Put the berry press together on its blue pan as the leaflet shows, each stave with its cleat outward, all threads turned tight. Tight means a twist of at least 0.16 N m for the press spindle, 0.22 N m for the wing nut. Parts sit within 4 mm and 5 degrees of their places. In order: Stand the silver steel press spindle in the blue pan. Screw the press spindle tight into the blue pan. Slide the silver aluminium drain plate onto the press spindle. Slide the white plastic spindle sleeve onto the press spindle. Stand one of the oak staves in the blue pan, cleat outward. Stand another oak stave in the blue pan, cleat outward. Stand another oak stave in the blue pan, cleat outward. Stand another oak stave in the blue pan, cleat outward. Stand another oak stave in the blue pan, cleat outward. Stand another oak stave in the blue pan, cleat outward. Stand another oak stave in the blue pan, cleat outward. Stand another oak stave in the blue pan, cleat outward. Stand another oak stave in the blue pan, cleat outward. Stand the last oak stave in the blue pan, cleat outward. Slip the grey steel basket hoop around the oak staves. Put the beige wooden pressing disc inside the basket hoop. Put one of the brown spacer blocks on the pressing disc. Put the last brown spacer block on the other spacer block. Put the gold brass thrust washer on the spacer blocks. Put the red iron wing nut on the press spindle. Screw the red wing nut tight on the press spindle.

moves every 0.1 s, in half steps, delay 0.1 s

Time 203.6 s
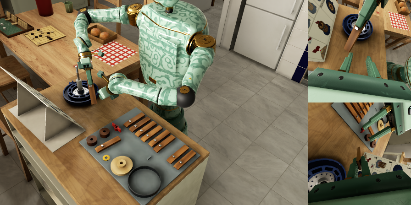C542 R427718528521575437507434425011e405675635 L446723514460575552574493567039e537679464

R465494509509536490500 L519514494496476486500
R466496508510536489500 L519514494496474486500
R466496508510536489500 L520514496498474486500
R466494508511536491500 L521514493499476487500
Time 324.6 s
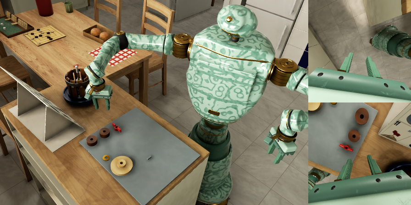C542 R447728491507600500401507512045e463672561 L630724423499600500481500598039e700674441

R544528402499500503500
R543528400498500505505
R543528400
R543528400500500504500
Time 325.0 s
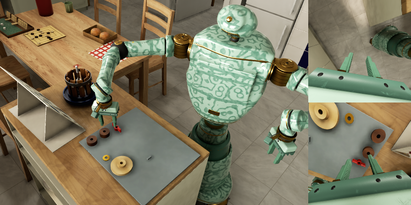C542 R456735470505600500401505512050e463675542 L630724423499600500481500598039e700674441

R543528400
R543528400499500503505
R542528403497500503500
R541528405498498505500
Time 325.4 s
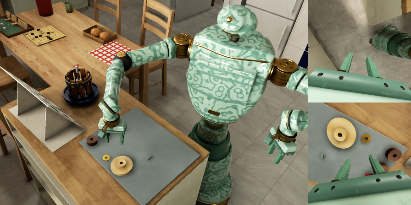C542 R466741449503600501401503512055e470679521 L630724423499600500481500598039e700674441

R538524418
R527516438499500503500
R513508466
R503502488
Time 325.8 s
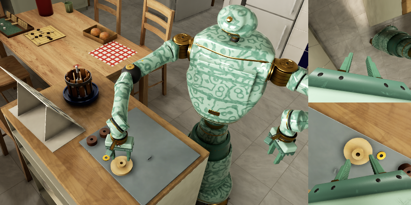C542 R474746432501600501401501512055e481682504 L630724422499600500481500598039e700674441

hold
hold
R498502501
R496512502499500503500
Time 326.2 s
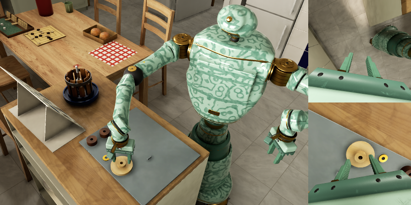C542 R474747430501600500401501512055e482682502 L630724423499600500481500598039e700674441

R496524502
R497528503
R499526503
R500514500
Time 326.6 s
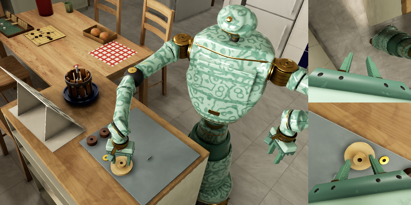C542 R474751430500600500401500512055e483685502 L630724423499600500481500598039e700674441

hold
hold
R499500503500500500460
R499500503500500500460
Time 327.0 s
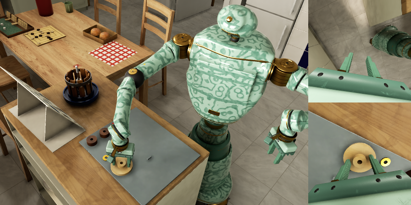C542 R474753430500600500401500512055e483686502 L630724423499600500481500598039e700674441

R501500502500500500460
hold
R501496502e498490501
R498480505
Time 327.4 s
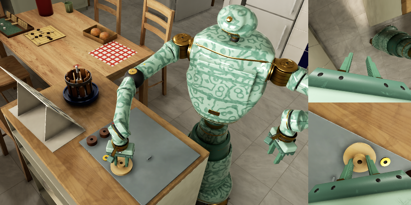C542 R474753430499600500401499512037e483686502 L630724423499600500481500598039e700674441

R494460511
R478452538
R463456569
R450458590
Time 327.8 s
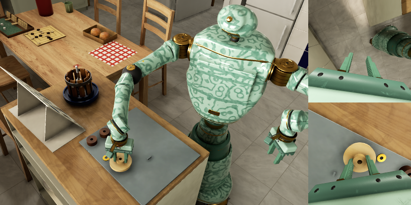C542 R472747434499600500401499512037e479681506 L630724422499600500481500598039e700674441

R448460595
R448460595
R450460594
R448458595
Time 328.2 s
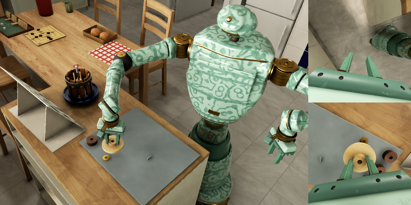C542 R462739450499600499401499512037e468677525 L629724423499600500481500598039e700674441

R448458595
R447460593
R449460593
R448460595
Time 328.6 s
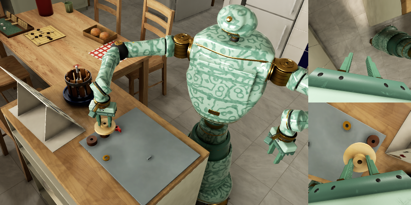C542 R450730471499600499401499512037e463674543 L630724423499600500481500598039e700674441

R446458596
R446458596
R448460595
R448460595500500500500
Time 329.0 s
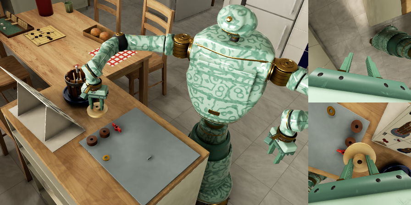C542 R439722491499600499401499512037e463671560 L630724423499600500481500598039e700674441

R448458595
R448460595
R449460593
R449460593
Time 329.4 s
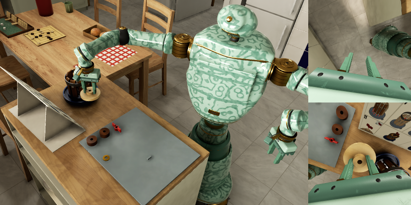C542 R428713510499600499401499512037e465670573 L630724423499600500481500598039e700674441

R447460593
R449462593
R453464587
R465472568
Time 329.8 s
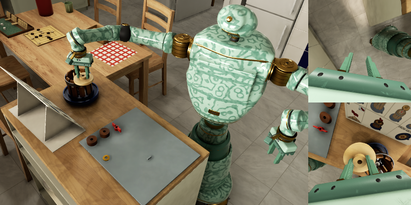C542 R417705529499600499401499512037e467669579 L630724423499600500481500598039e700674441

R474478549
R485488526
hold
hold
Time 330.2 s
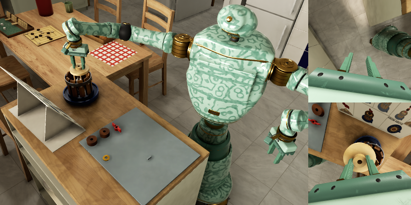C542 R411701540499600500401499512037e468668581 L630724423499600500481500598039e700674441

hold
R492500517
R481500537
R472500554
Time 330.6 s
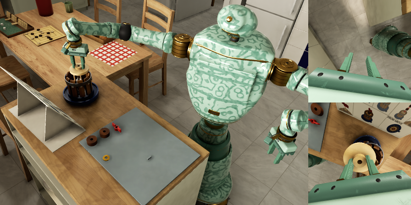C542 R410701541499600500401499512037e468668581 L630724423499600500481500598039e700674441

R469502558
R476502544
R485504526
R496506511
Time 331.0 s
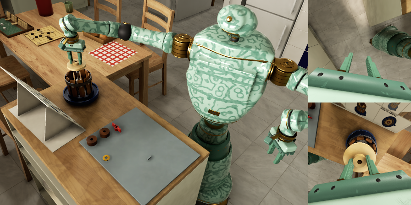C542 R404701552499600500401499512037e468668581 L629724423499600500481500598039e700674441

R500508504
R501508502
R500508500
R500508500
